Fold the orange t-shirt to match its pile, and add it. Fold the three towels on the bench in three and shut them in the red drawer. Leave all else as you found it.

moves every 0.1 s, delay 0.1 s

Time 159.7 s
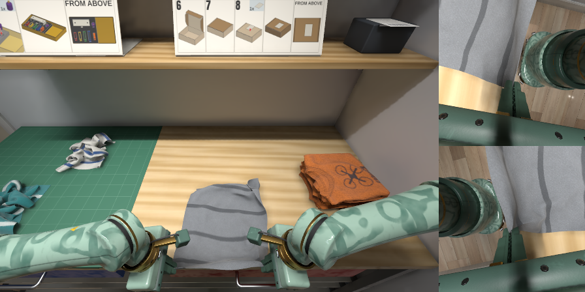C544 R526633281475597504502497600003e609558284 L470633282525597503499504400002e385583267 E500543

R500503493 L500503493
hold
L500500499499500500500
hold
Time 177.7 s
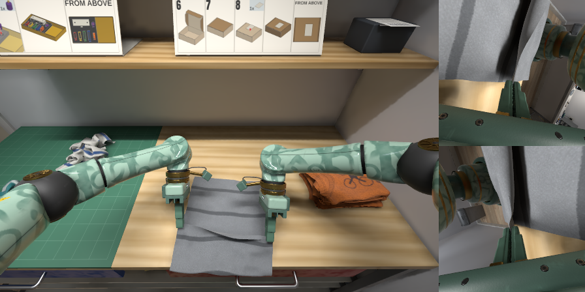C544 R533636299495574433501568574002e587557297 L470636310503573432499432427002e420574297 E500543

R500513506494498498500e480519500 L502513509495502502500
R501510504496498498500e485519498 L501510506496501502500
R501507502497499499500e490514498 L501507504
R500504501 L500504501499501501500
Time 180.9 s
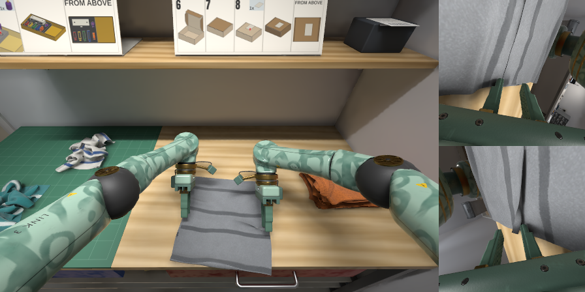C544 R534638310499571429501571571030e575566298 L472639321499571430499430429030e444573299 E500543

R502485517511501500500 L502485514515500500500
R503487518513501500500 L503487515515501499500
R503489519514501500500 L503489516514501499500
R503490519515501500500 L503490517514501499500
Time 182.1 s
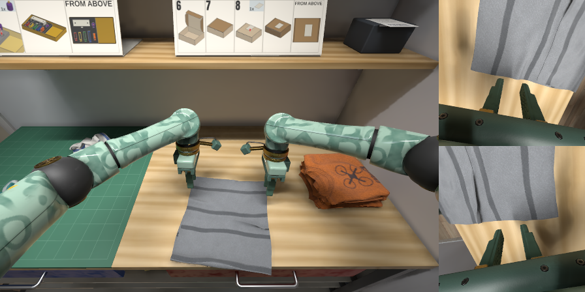C544 R538629337500598480506520598030e588555297 L476629345499599483493483402030e427569301 E500543

R504510530511501500500 L504510527509502499500
R504511528510501499500 L503511526509501500500
R502510523508501499500 L503510522507501500500
R501508518506500500500 L502508516505501500500
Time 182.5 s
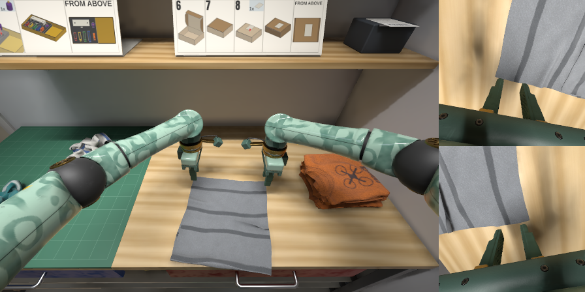C544 R540633349500600495507505600030e585557298 L477633356500600496490496401030e433569301 E500543

R502506511504500500500 L501505510504501500500
L500502504
R500500500
hold
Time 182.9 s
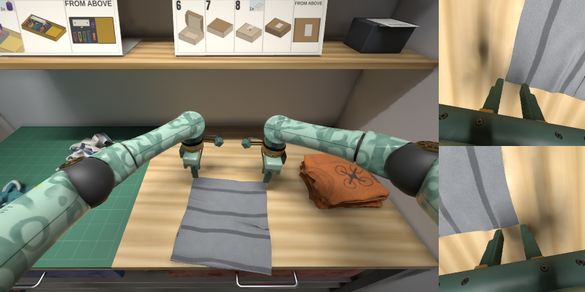C544 R541635353500600500507500600030e583559298 L478635360500600500489500401030e437569301 E500543

hold
hold
R500506500500499500500 L500505500
R500512500 L500511500
R500515500500498501500 L501515500
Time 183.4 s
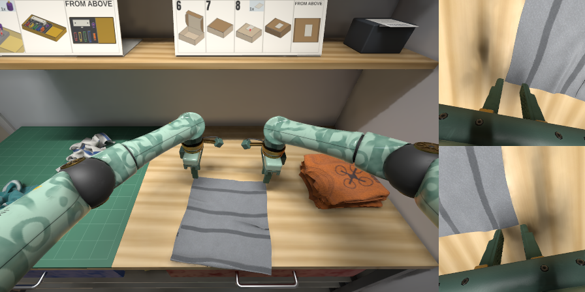C544 R541637353500600500506500600030e582561298 L478637360500600500489500401030e438570301 E500543

R500514501 L501515500500501500500
R501514500501498500500 L500514500
R501513500 L500512500
R500509500 L499508500
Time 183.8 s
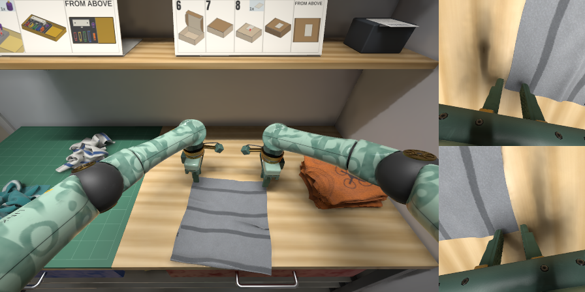C544 R541643353500600500504500600030e581564298 L478643360500600499488499401030e441572300 E500543

hold
hold
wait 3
R501499499
hold
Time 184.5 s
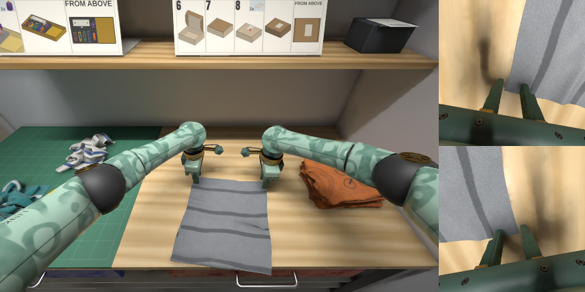C544 R541645354500600500504500600030e580565297 L478645360500600500488500401030e443572299 E500543

hold
hold
R500500500 L500500499
R500501500 L500501499
R500502499 L500502500
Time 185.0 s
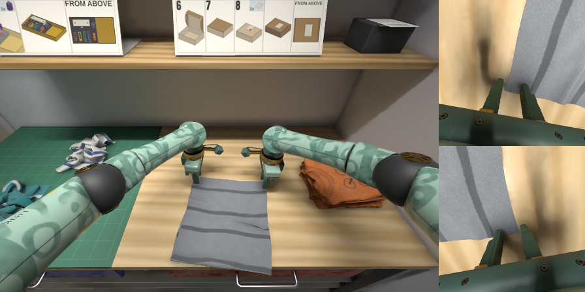C544 R541645354500600500504500600030e581565297 L478645360500600500488500401030e443572299 E500543

R500503499 L500503500
R500503499 L500503500
R499503500 L500503499
R500503500
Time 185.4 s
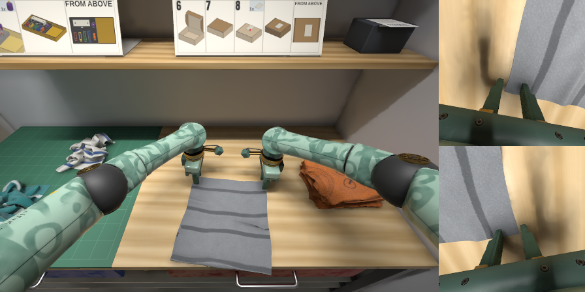C543 R541646354500600500504500600030e580566297 L478645360500600500488499401030e444572300 E500543

hold
hold
hold
R500503500500500500495 L500503500501500499495
hold
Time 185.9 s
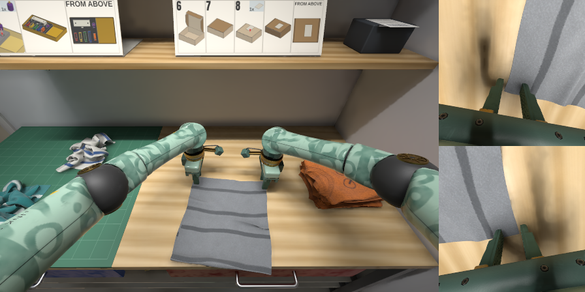C543 R541646354500600500503500600030e580566298 L478645361500600500488500401030e444572300 E500543

R500503499500500500495 L500503500500500500500
R500503500500500500495 L500503500500500500495
R501503500500500500495
R501502500501500500495 L500503500500500500495
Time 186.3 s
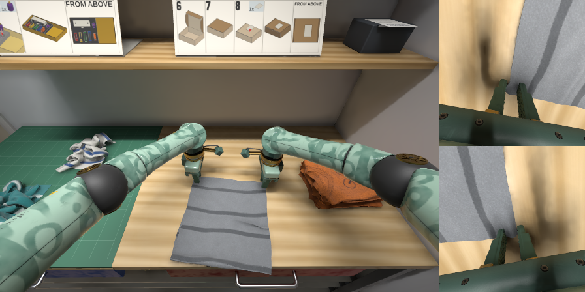C543 R541646354500600499503501600018e579566298 L478645361500600500488500401020e443572300 E500543

R501503500501500500495
R501503501500500500495 L500503500500500500495
R500503500500500500496
R500503500500500500497 L499503500500500500497
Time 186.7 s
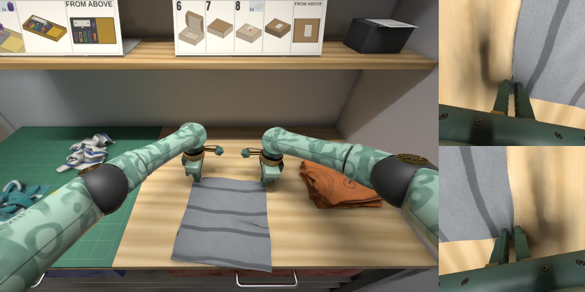C543 R541646354500600500503500600009e580566298 L478645360500600500488500401011e444572300 E500543

R501503500500500500497
L499503500501500500497
R501502500500501500497
hold
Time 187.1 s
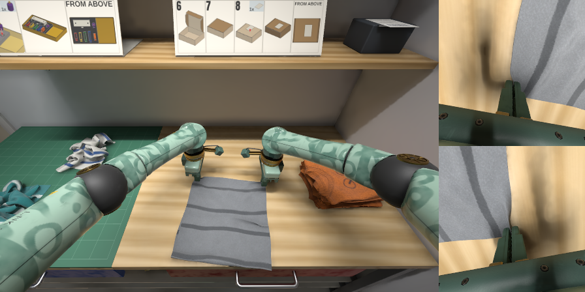C543 R541646354499600500503500600002e580566298 L478645361500600500488500401002e443573300 E500543

R501503500
hold
hold
R501503500500500499504
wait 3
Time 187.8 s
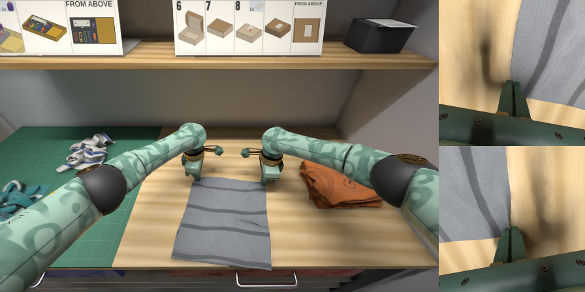C543 R541646354500600500503500600002e580566298 L478645361500600500488500401002e443573300 E500543

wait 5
R501497499503500500500 L499498499501500499500
R500490497505501501500 L499492497504499498500
R499482494507502501500 L499483493507499498500
R499478489509503501500 L498478489509499498500
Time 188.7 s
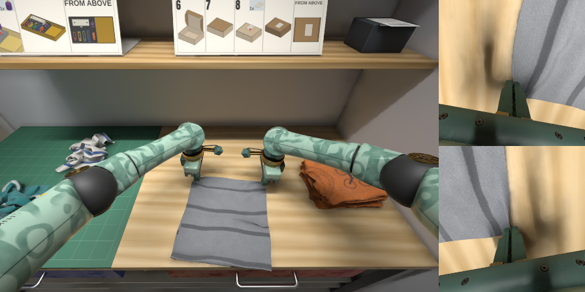C544 R541643352499600505504495600002e583565296 L478643359502600504489504401002e438574299 E500543

R499478486509502501500 L497478485508499497500
R498481483508500502500 L497481483507500497500
R497483480507500501500 L497484481507501497500
R497484477507500501500 L496485478507500498500
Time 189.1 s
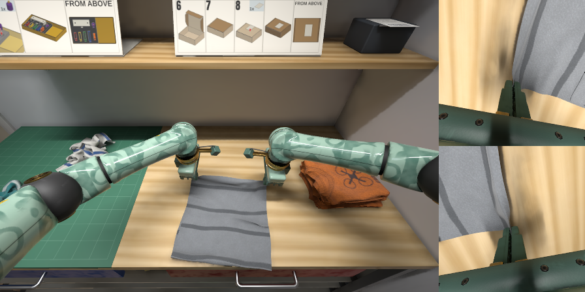C544 R540634347498598518506482598002e594560293 L477634354506598517490517402002e421575297 E500543

R497486476507499501500 L496486476507500498500
R497489477507499501500 L496489476506501498500
R497491477507500501500 L496492476506501498500
R497493475506500501500 L496493476506500498500
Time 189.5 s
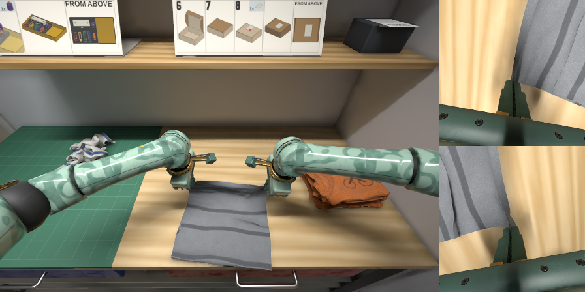C544 R538629337496596529506471596002e602557289 L475629344509596527490528405002e409575292 E500543

R497494474506500501500 L496493475506500498500
R497494474506499501500 L496494475506501499500
R496495474506499500500 L496495475506501499500
R496497474506500500500 L496497475505500498500
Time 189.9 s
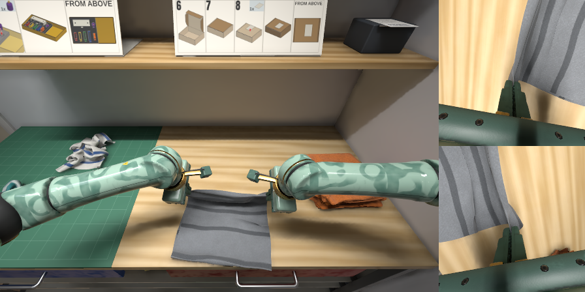C544 R537626326494592538506462592002e607558285 L474626334512592536490538408002e401576287 E500543

R497499474506500500500 L495498475505500498500
R497499474507499500500e504506495 L496500475506501499500
R497501474507499501500e502508495 L496501474507501499500
R497503474506500501500 L495503474506500498500
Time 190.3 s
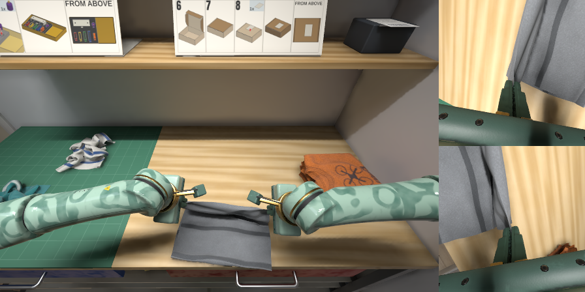C544 R535625315493588547506454588002e609560282 L472625323515589544490546412002e394578281 E500543

R497505474506500500500 L496504475506500498500
R497505475507499500500 L496505476506501499500
R497506475507499501500 L496507476507501499500
R497508475508499501500 L496508477508501498500
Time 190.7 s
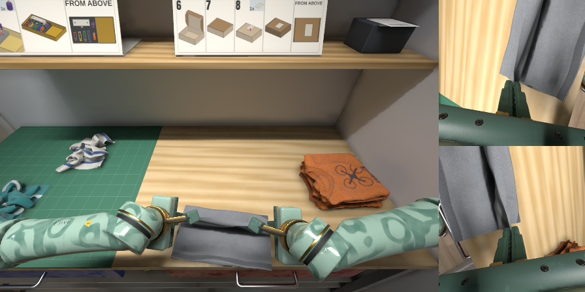C544 R534627304492583555505445584002e609566280 L470627312518584552491554416002e389582274 E500543

R497511477508499500500 L496511478508501498500
R497514478508499500500 L496513478508501498500
R498516481509499501500 L497516481508500498500
R499518484509499501500e495519489 L497517485509500498500
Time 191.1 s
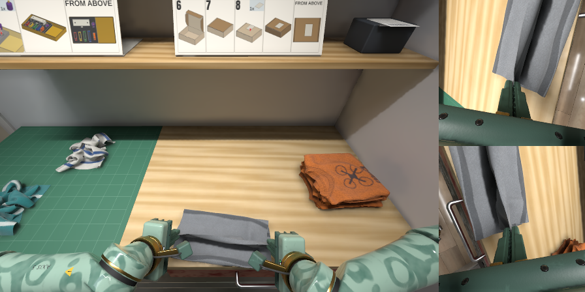C544 R532632295490576564505436577002e608576275 L469632303521576561492564423002e385586264 E500543

R500518488509499500500e494515492 L497518489509501498500
R500518492508499500500e494513493 L498518492507501498500
R500515495506499500500e496510495 L499515496506501499500
R500511497504499500500 L499511498504501499500
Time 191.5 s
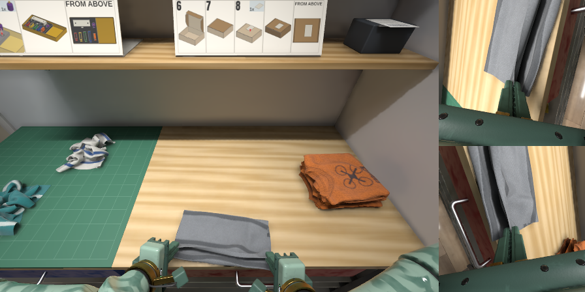C543 R531639290488567573505427568002e605584271 L468640298525568569493572431002e383589257 E500543

R501506498 L499506499502500500500
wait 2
R501501501
hold
R502500498 L499499500
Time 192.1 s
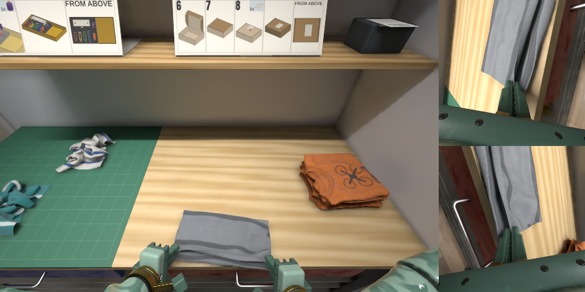C544 R531641289487566574505425566002e604585270 L468642298525566571493574433002e383590255 E500543

R503499496
R503499494 L499498499
R503499494 L499498499
hold
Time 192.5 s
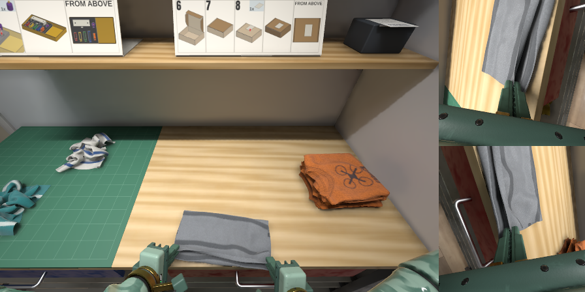C544 R531641287487566574505426567002e605586269 L468641297525566571493574433002e383590255 E500543

hold
hold
R500500500500500500500 L500500500500500500500
hold
hold
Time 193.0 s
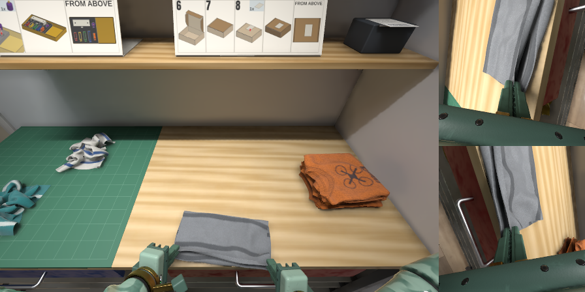C544 R531641287487565574505425566002e605586269 L468641297526566570493574433002e383590255 E500543

hold
R500500500500500500500 L500500500500500500500
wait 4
R500500500
hold
R500499499
hold
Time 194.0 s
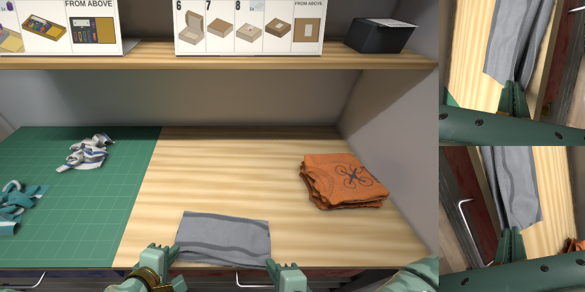C544 R531641287487565574505425567002e605587269 L468641297526566570493574433002e383590255 E500543

R500500500500500500520 L500500499500500500520
R500500500
hold
hold
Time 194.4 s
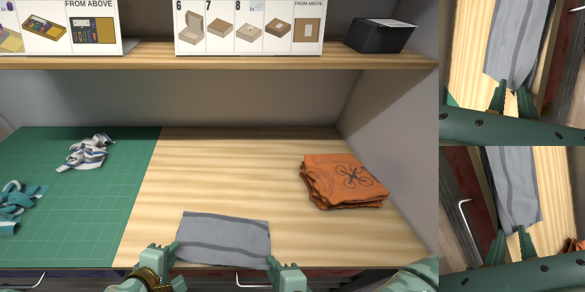C544 R531641287487566574505426567022e605587269 L468641297526566570493574433022e383589255 E500543

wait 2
R501500500499500500500 L500499500499500500500
R504500499497499501500 L498499500497500500500
R506499498493498501500 L496499499494500499500
R505498497490497503500 L497498497490501498500
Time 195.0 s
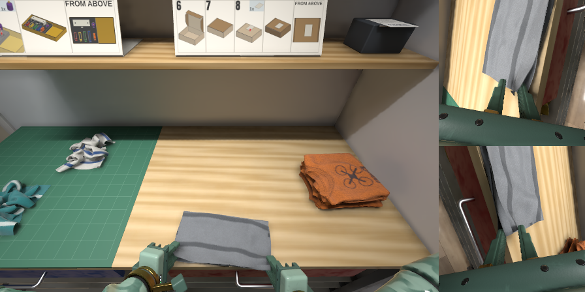C544 R532641287486567573505427568022e606585269 L468641297526568569493573432022e383589256 E500543

R503497496488496504500 L498497496487502497500
R501496496487495504500 L498496496486502497500
R500496496486495504500 L499495496486502497500
R499494496486496505500e515477499 L500494496487502497500
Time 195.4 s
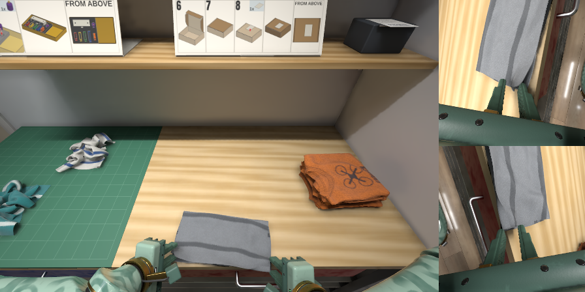C544 R533640285479577560504439579022e611576271 L467640296530577556494560420022e379584258 E500543

R499493496486496505500 L501493496487502497500
R499493496486496505500 L500493496486502497500
R499492498487496503500 L500493497486501498500
R498491500487498499500 L500492499487500502500
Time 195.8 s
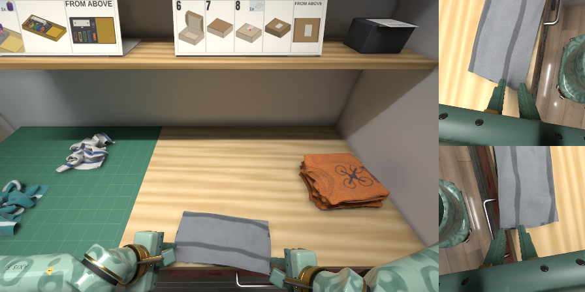C543 R533638284470586542503457590022e617566271 L467637294535585539494543410022e377577262 E500543

R498490503487501496500 L499491500487498506500
R497489509487501494500 L499489502487497507500
R495488513487501493500 L500488503488497507500
R492487516487501493500 L501487505488497508500
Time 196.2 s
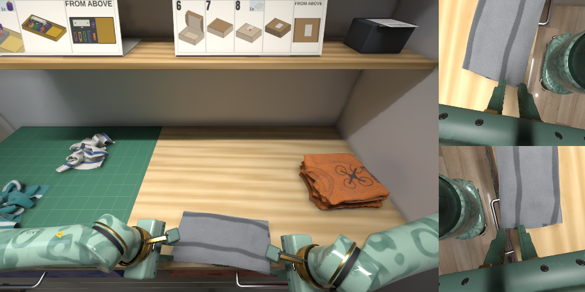C544 R532633285473593524501475597022e615557278 L467633294529593522495525403022e380574270 E500543

R491486519488501493500 L501486506488498508500
R492486519489501494500 L502486506489498507500
R493487516491501495500 L502488505491498506500
R494490512493501496500 L501490504493498504500
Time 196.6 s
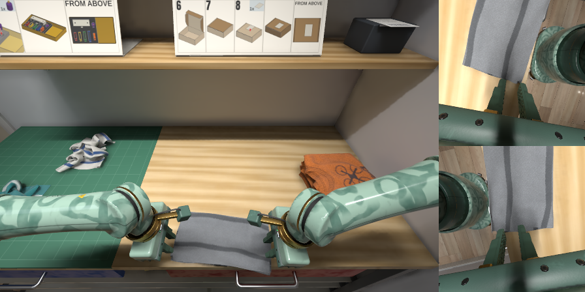C544 R529628293483598508501492600022e606546288 L467628296518598507496508400022e386569280 E500543

R496494507495501497500 L501494502495499503500
R498497503
L500499500
hold
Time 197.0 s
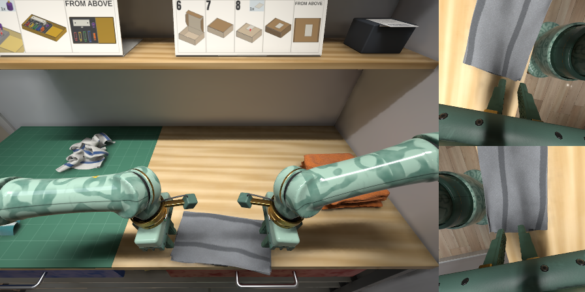C544 R527625296487599500502500600022e601542292 L468625298514599500498500400022e389566284 E500543

hold
hold
B500504500
B500509500
R498499499 B500513500
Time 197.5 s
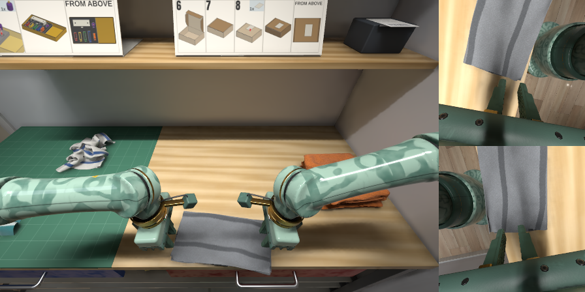C544 R527625297487599500502500600022e600542292 L467625298513599500498500400022e388566284 E500543

B500518500
B501523500
B501527500
B501533500
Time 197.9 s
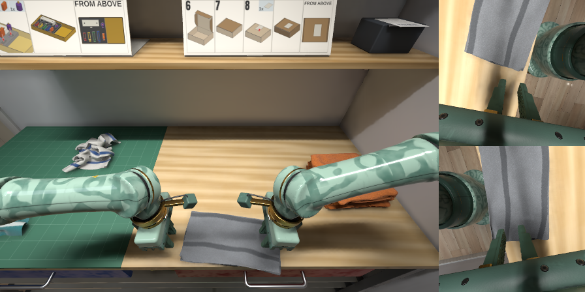C543 R527625296487599500502500600022e601542292 L468625298513599500498500400022e389566285 E500543

B500537500
B500540500
B501545501
B501548501
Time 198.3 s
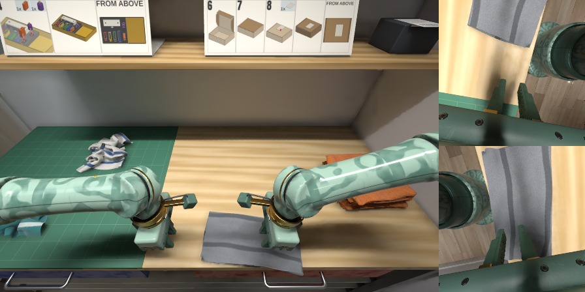C544 R527625296487599500502500600022e601542292 L468625298513599500498500400022e389566285 E500543

B501552500
B501554500
B501558500
B501560500
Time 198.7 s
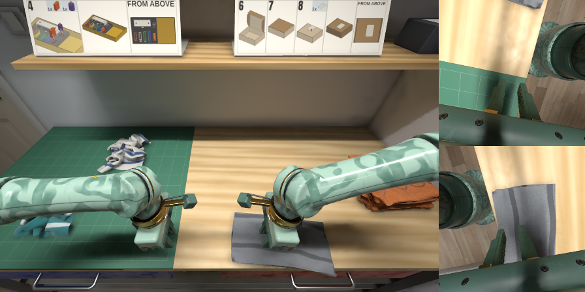C544 R527625296487599500502500600022e601542292 L468625298513599500498500400022e389566284 E500543

B501561500
B501563501
B501564501
B502565500
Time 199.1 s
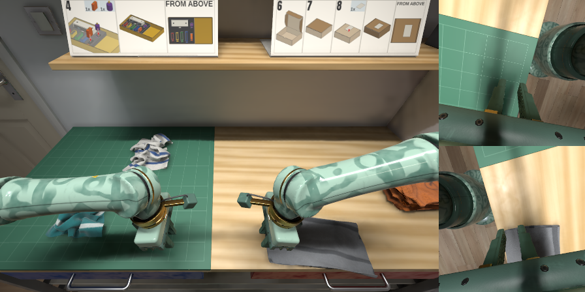C544 R527625296487599500502500600022e601542292 L468625298514599500498500400022e389566284 E500543

B502565500
B501565501
B501565500
B501565500
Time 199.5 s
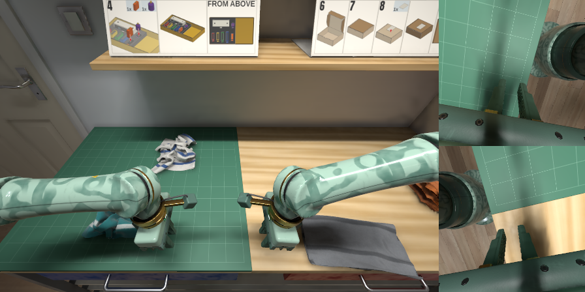C544 R527625296487599500502500600022e601542292 L468625298514599500498500400022e389566284 E500543

B501563501
B501562501
B501560500
B501557500
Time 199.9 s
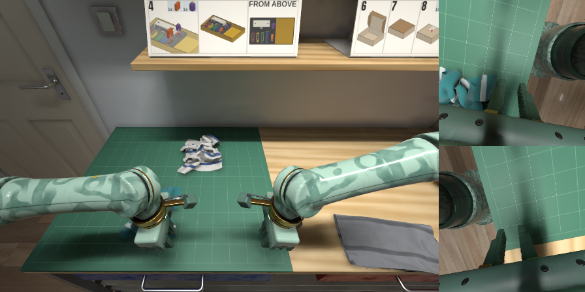C544 R527625296487599500502500600022e598542292 L468625298514599500498500400022e386566285 E500543

B501554500
B501552500
B501549500
B501545500
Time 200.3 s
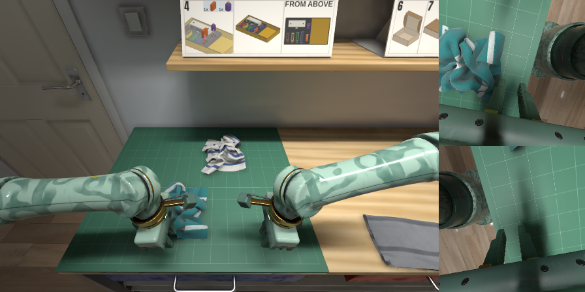C544 R527625296487599500502500600022e601542292 L468625298514599500498500400022e389566284 E500543

B501541500
B501537500
B501533501
B500528501
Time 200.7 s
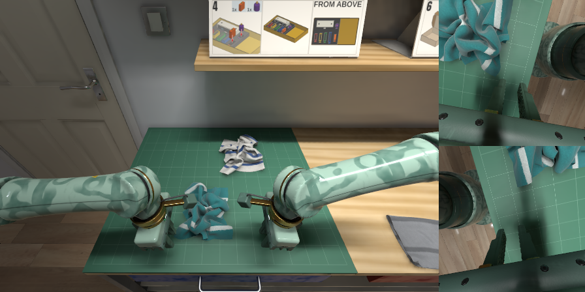C544 R527625296487599500502500600022e601542292 L468625298514599500498500400022e389566284 E500543

B500524500
B500519500
B500514500
B500509500
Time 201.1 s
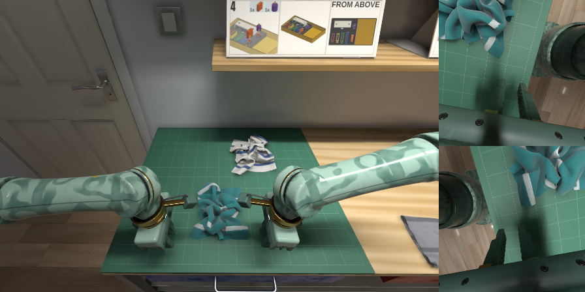C544 R527625296487599500502500600022e601542292 L468625298514599500498500400022e389566285 E500543

hold
hold
hold
R498503503500500499508 L505503503500500501508
